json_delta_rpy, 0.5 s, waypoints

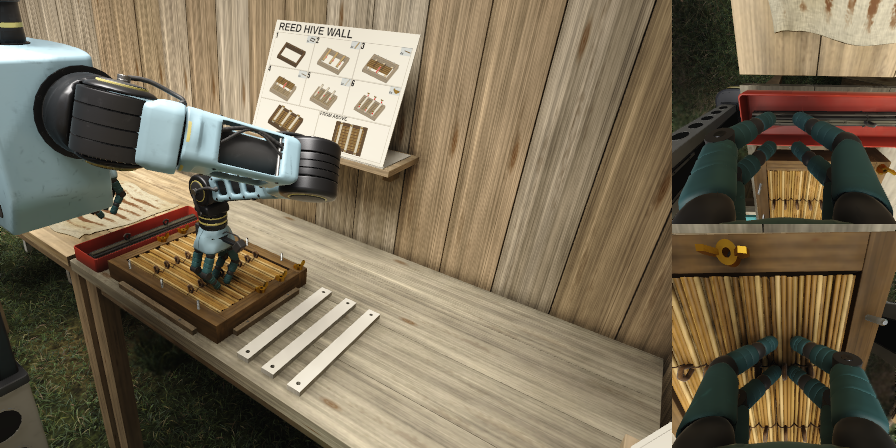R 337 -78 61, 0 0 -100, -100 -1 0, 12, tips 19 -14 131, 19 14 130, -19 11 131, -19 -11 131. L 295 299 125, 0 0 -100, 100 2 0, 16, tips 19 16 131, 19 -16 131, -19 -16 131, -19 16 131. Base. Camera -219 -768 633, 74 50 -44, 59 -81 7

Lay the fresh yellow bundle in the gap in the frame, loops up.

{"right": {"position": {"x": 0.6, "y": -0.6, "z": 9.3}, "rotation": {"roll": -0.1, "pitch": 0.0, "yaw": 0.0}, "grip": 0.13, "thumb": {"thumb_x": 0.0, "thumb_y": -2.0, "thumb_z": 0.0}, "index": {"index_x": 0.0, "index_y": 1.2, "index_z": 1.2}, "middle": {"middle_x": 0.0, "middle_y": 4.0, "middle_z": 1.0}, "ring": {"ring_x": 0.0, "ring_y": -5.0, "ring_z": 0.0}}, "left": {"position": {"x": -0.1, "y": 0.0, "z": 0.1}, "thumb": {"thumb_x": 0.0, "thumb_y": -0.1, "thumb_z": 0.0}, "index": {"index_x": 0.0, "index_y": -0.7, "index_z": 0.1}, "middle": {"middle_x": 0.0, "middle_y": -0.3, "middle_z": 0.1}, "ring": {"ring_x": 0.0, "ring_y": 0.1, "ring_z": -0.1}}, "base": {"forward": 0.1, "left": 0.0, "turn_left": 0.0}}
